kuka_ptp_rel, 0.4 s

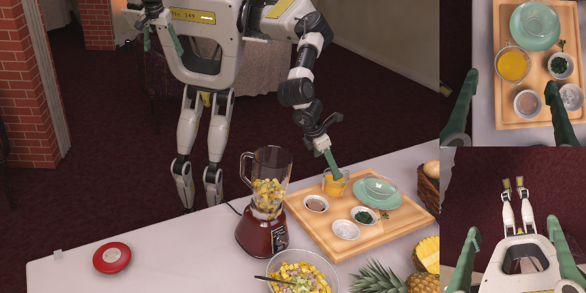R joints 160 -4 -123 88 -47 72 -170, 406 8 441, -30 0 -95, 0 -100 0, 124. L joints 122 43 -140 62 -83 10 48, 505 678 165, -26 39 -88, 82 57 1, 124. Torso joints 550. Camera 1600 645 922, -78 -26 -56, -34 94 3

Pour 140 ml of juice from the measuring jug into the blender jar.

R: PTP_REL {A1 0.00, A2 -0.04, A3 -0.01, A4 -0.05, A5 0.00, A6 0.03, A7 0.00}
L: PTP_REL {A1 -4.03, A2 1.54, A3 0.29, A4 0.56, A5 4.18, A6 -2.63, A7 -0.34}
